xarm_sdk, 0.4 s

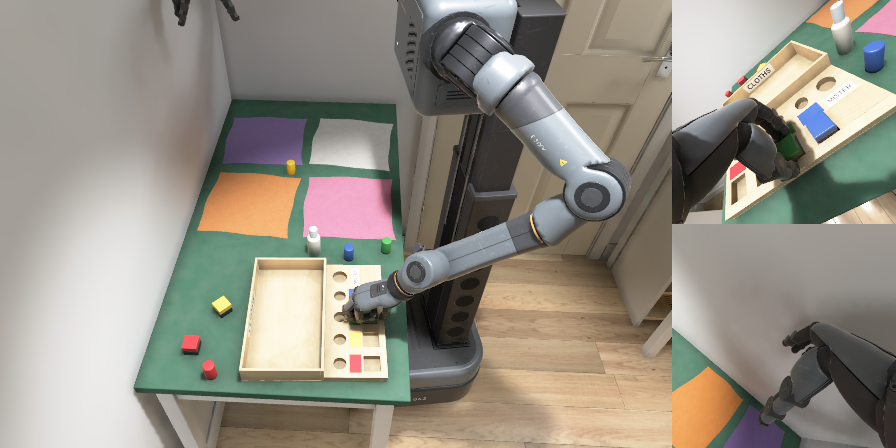R 552 -159 527, 0 0 -100, 100 0 0, 96, tips 17 -13 122, 29 106 123, 6 107 125, -18 107 121. L 233 341 38, -1 -2 -100, -99 15 1, 46, tips 16 -16 124, 26 -77 125, 6 -80 124, -13 -40 65. Base. Camera 378 1017 1051, -7 -69 -72, -100 10 0
right.set_servo_cartesian([552.4, -159.1, 526.8, -180.0, 0.0, 90.0])
right.set_gripper_position(850)
right.move_thumb(16.8, -12.7, 121.9)
right.move_index(29.1, 106.0, 123.5)
right.move_middle(5.6, 107.0, 124.6)
right.move_ring(-18.0, 106.8, 121.1)
left.set_servo_cartesian([233.3, 340.9, 38.4, 179.5, -1.0, -98.4])
left.set_gripper_position(404)
left.move_thumb(16.3, -16.1, 123.9)
left.move_index(26.2, -76.5, 124.6)
left.move_middle(5.6, -79.9, 124.2)
left.move_ring(-13.1, -40.2, 64.9)
base.move(0.0, 0.0, 0.0)

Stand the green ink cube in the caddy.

left.set_servo_cartesian([233.8, 341.9, 45.8, 179.4, -1.0, -98.4])
left.set_gripper_position(400)
left.move_thumb(16.4, -15.9, 123.9)
left.move_index(26.0, -77.1, 124.6)
left.move_middle(5.6, -78.3, 125.0)
left.move_ring(-13.2, -40.3, 66.1)
